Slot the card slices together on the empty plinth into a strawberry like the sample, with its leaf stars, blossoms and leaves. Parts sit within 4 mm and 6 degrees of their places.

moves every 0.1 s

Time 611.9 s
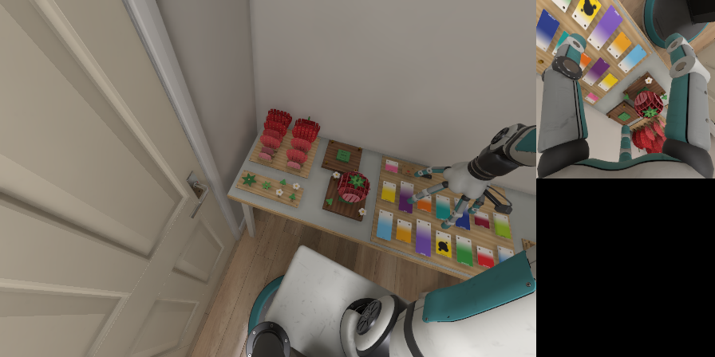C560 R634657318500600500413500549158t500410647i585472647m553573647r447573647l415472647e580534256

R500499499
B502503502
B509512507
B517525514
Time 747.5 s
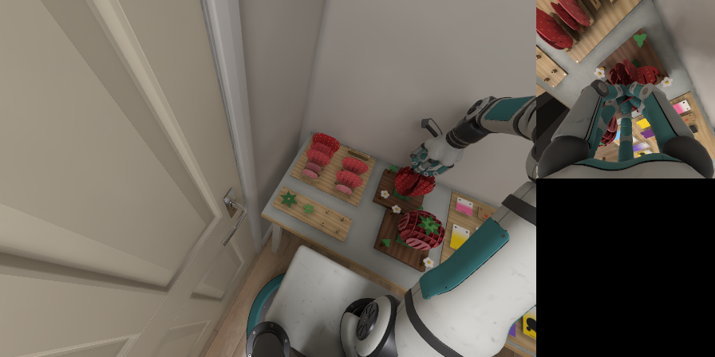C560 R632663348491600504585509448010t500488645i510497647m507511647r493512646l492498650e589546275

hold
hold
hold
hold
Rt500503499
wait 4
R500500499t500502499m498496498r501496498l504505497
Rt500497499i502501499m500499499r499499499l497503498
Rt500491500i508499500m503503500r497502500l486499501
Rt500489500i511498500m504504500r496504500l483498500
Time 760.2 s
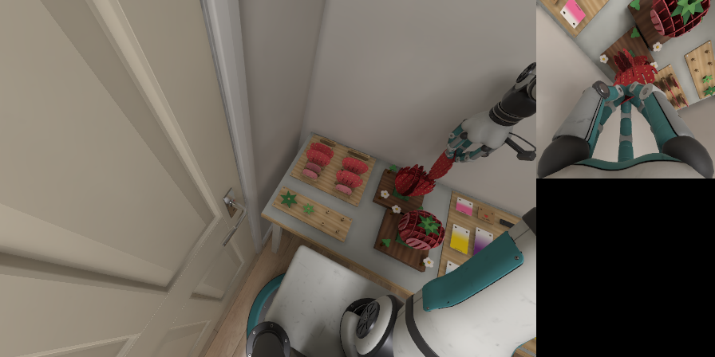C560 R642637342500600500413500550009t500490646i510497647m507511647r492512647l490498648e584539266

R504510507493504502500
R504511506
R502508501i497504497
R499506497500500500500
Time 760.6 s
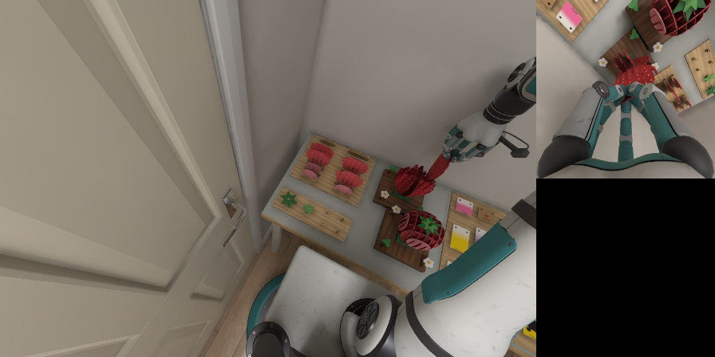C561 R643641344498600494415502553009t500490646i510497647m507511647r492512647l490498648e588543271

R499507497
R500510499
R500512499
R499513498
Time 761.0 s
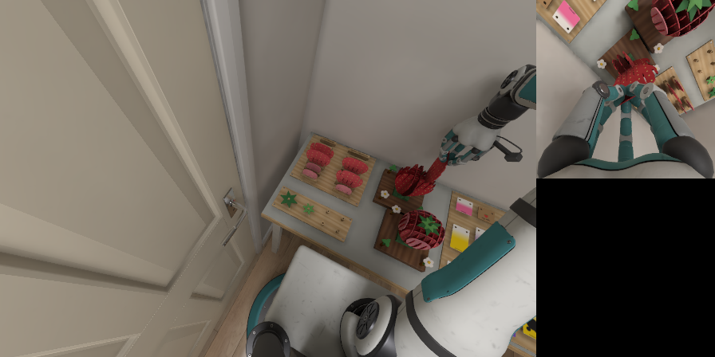C560 R643645344498600494415502553009t500490645i510497646m507511647r493512647l490498647e589544272

R499514498
R500514498
R500513498t500502498
R500510498
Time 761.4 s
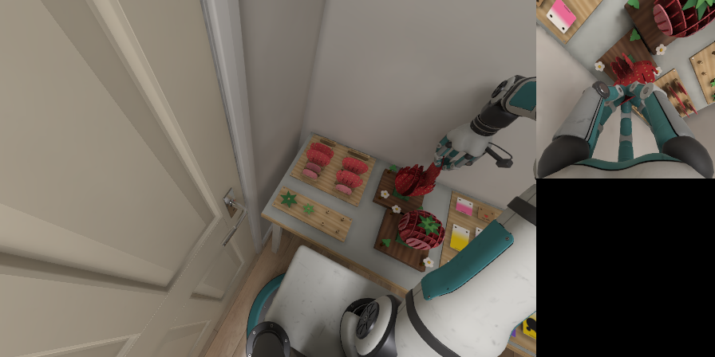C560 R643652344498600494415502553009t500490645i510497646m507511647r493512647l491498647e590545274

R500506498
R500502499t500502499l503505497
R500500499
hold
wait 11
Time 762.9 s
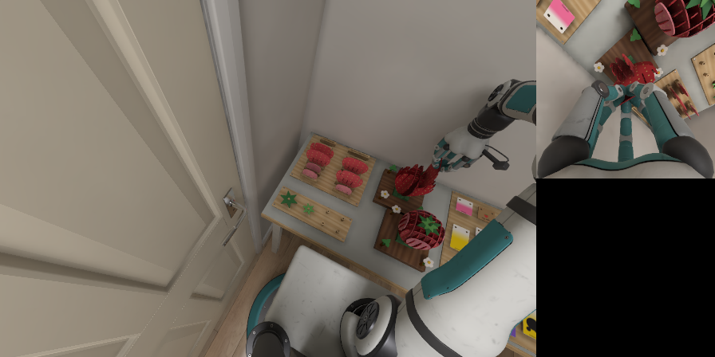C560 R643653344498600494415502553009t500489645i510497646m507511647r493512647l490498647e590546274

R498502494504499498500
R496503491507499497500
R496503492505500498500
R499504497
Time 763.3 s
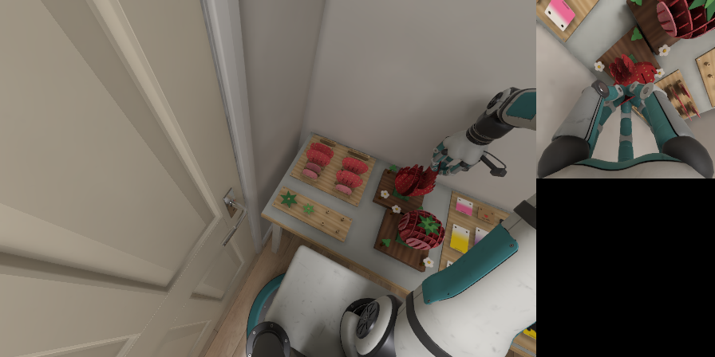C560 R642654342501600500415501552009t500489645i510497646m507511647r493512647l490498647e588542271

R501506500
R501508501499500500500
R501511500498500500500
R500513500498499500500
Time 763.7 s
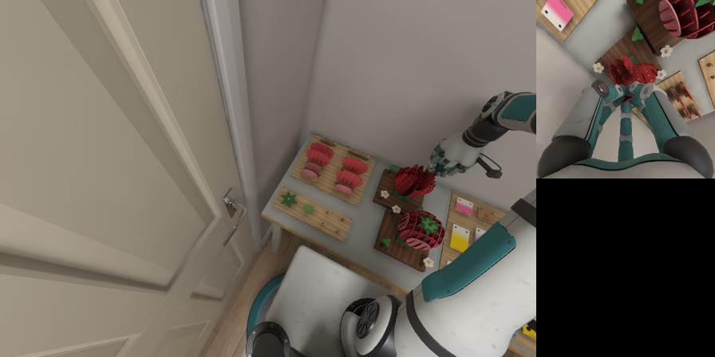C560 R642657342501600499415501552009t500489645i510497646m507511647r493512647l490498647e589544272

R499515500
R499515499
R499509499i498505498
hold
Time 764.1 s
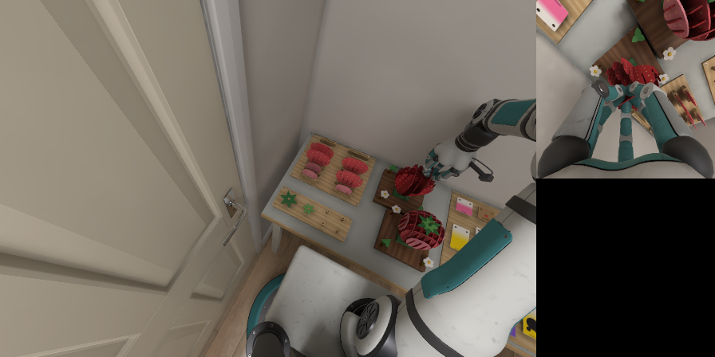C560 R642664342501600498414502552009t500489645i510497646m507511647r493512647l490498647e590546275

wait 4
Rt500501499
hold
hold
Ri497504498
Rt500502499
hold
Rl503505498
R500499498t500498500i502503499m500497498r501498498l498504499
R501499498t500492501i508501500m503501499r498501499l491501500
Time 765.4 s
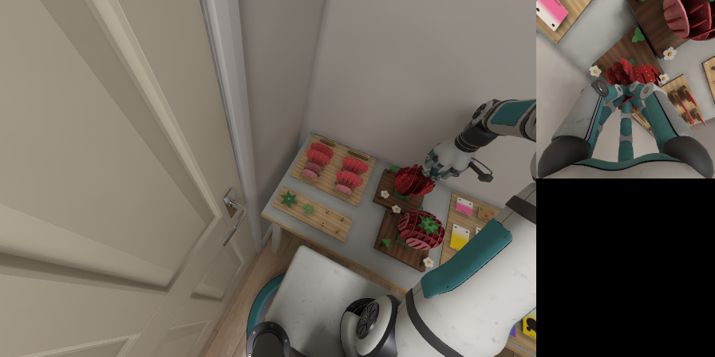C561 R642664342501600498414502552010t500489645i510497646m507512647r493512647l490498647e590546275

Rt500489501i512499501m505504500r496504500l487500501
Ri511499501l488499500
Ri508498501m504503500r496503500l492497500
R500497499t500499500i503498500r498501500
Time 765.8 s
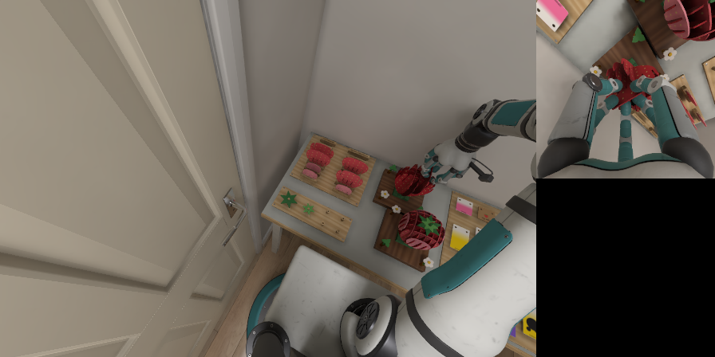C560 R642664342501600498414502552023t500478646i521496647m511515647r489515646l479497647e590546275

R500491499i499499500m501501500l500498500
R500486498500501500500t500501500l502499500
R501487497500507500500i498500500
R502491496501512500500t500501501l502500500
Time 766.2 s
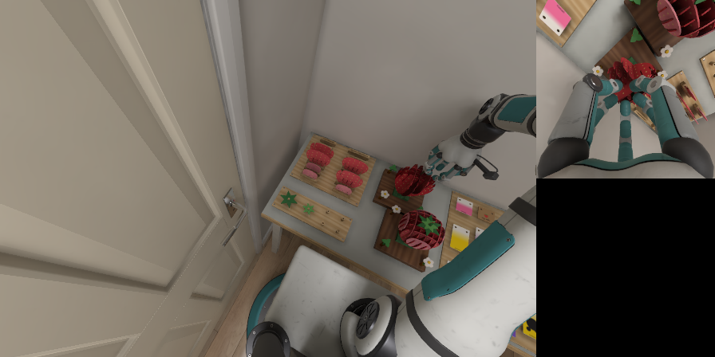C560 R642659342501600498418502558025t500479646i520495647m512516647r488516646l479495647e589545273

R502495496501513500500t500501501i499499500m499500500l502500500
R502498495501514500500i499499500
R502501495501515501500
R502503495501513501500t500501500i499500500l501499500
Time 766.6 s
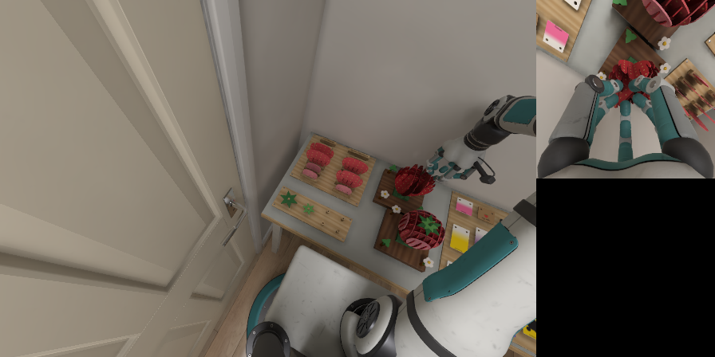C560 R643659341500600499431501572024t500480647i520494647m511516647r488516646l481495647e589544272

R501506497501507500500
R500509498500502500500
R500511499
R500511499500500500500r500501501
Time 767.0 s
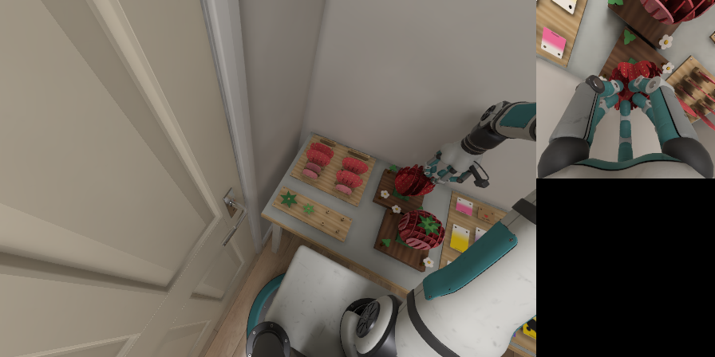C560 R643663340500600499436500577023t500481647i519494647m511516647r488515646l481494647e591545273

R500511499
R499510498r500501501
R499509499
R500506499
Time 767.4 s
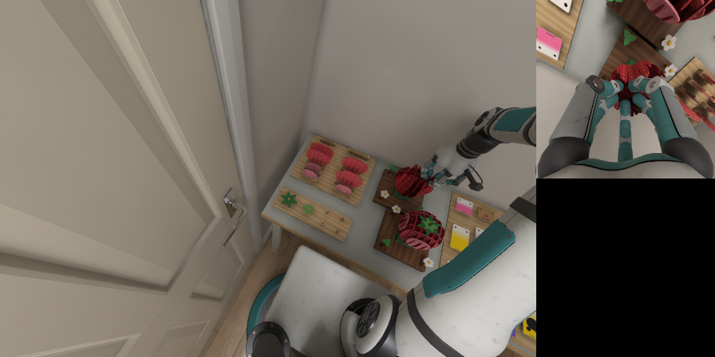C560 R643667340500600500436500577022t500481647i519494647m511516647r489514646l481494647e592546274

R500503499
Rr500503502
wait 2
R500500498t500499500i500499500m501500500r499505503l499500500
R500497498r498506503
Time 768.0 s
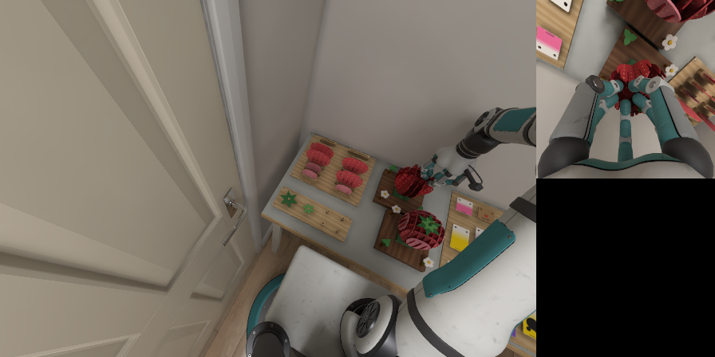C560 R643667340500600500436500577022t500480647i519494647m511516647r489515646l481494647e592546274

R499487498r498506502
R498477499500501500500
R492473501500507500500r500500499
R484475503500513500500r500498499
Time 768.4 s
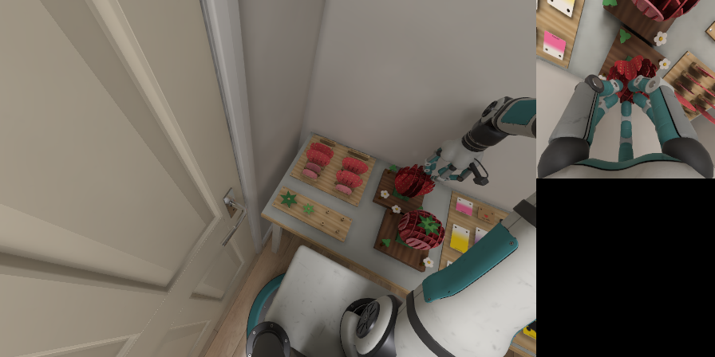C560 R642659340500600500439500580026t500480647i519493647m512516647r488519648l480494647e589544271

R476483504500516500500
R471490505500517500500r500498499
R469495505500518500500
R468497506500518500500
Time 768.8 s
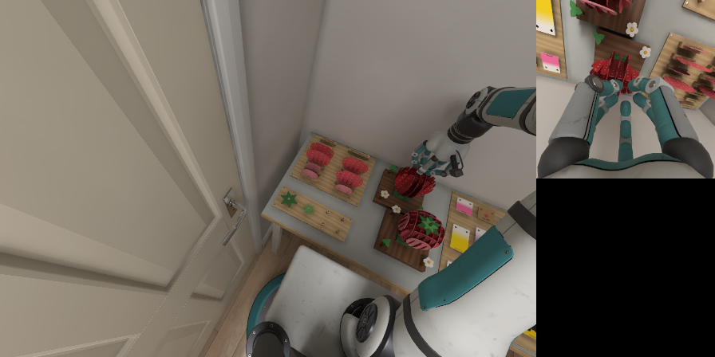C560 R628654343500600500465500594025t500480647i519493647m512516647r488517647l480494647e582540269

R468499505500517500500
R469500505500517500500
R469501505500517500500
R469503505500517501500
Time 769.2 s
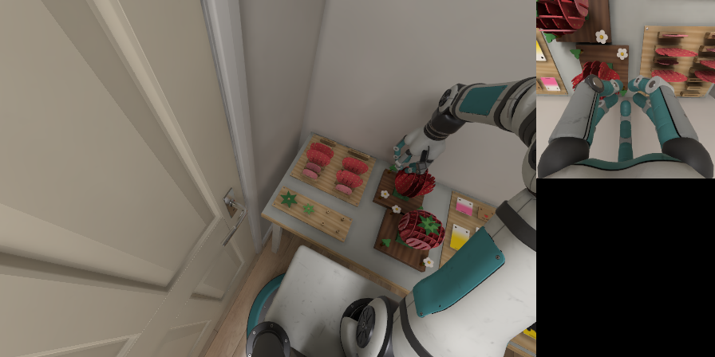C560 R614655346501600499491501600025t500480647i519493647m512516647r488517646l480494647e577538269

R469504505500518501500
R469504506501518500500
R469505505501517500500
R470506505500517500500
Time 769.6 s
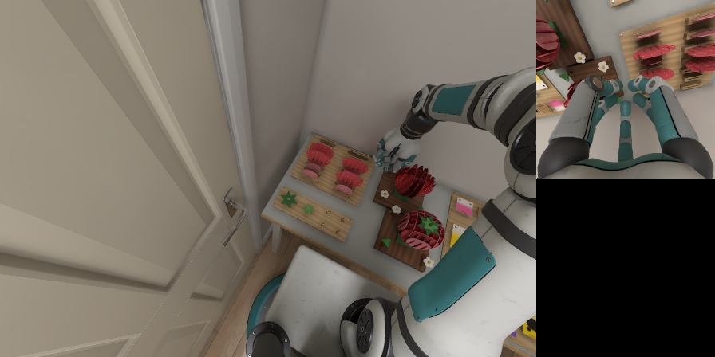C560 R600657349501600500518500598025t500480647i519493647m512516647r488517646l480494647e572537269

R471508505500517500500
R471510505500517501500
R471512504500518501500
R474515504501517500500
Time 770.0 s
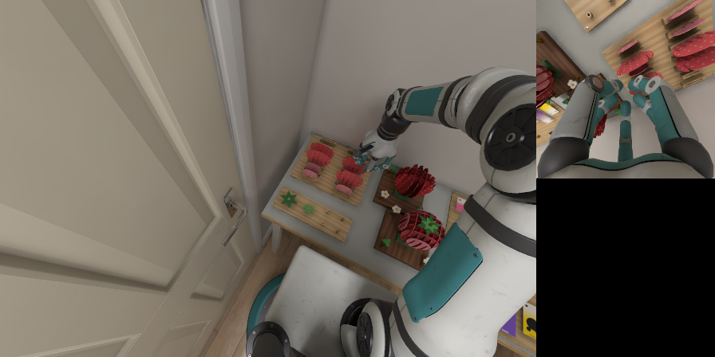C561 R587663352501600499544501590025t500480647i519493647m512516647r488517646l480494647e569539273

R480518503501510500500
R487520501
R494517499500501501500
R498510499
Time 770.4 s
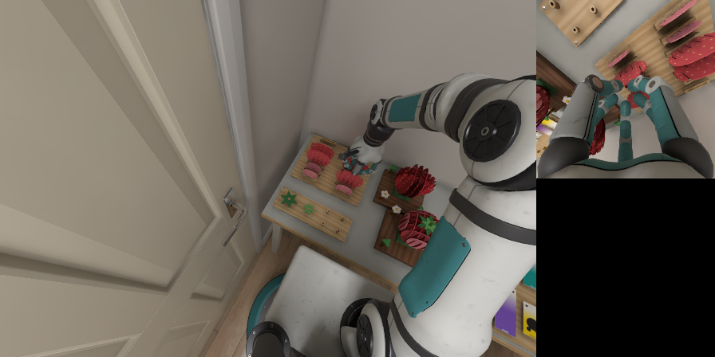C561 R582671353500600499550501587025t500480647i519493647m512516647r488517646l480494647e567541277

R500504499
hold
hold
hold
R501511498
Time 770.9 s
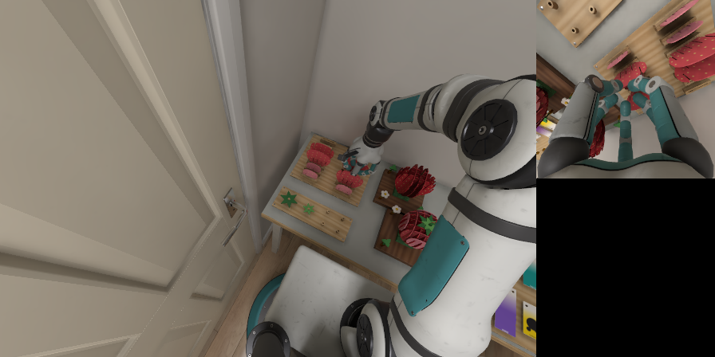C561 R582671353500600499550501587025t500480647i519493647m512516647r488517646l480494647e567542278

R502523498501500500500
R502523499
R501515499
R500509497
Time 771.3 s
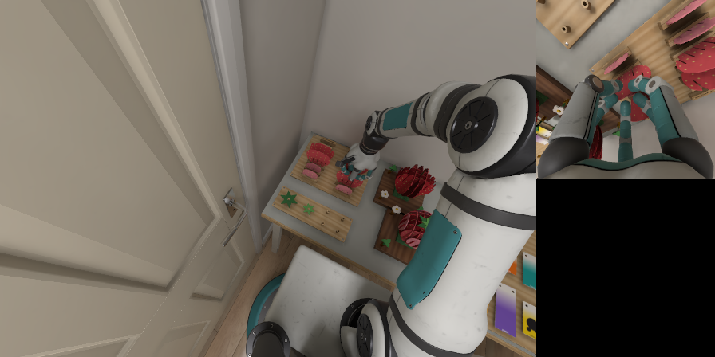C561 R582681353500600500550500587025t500480647i519493647m512516647r488517646l480494647e569545283

R499505496
hold
R500500499
hold
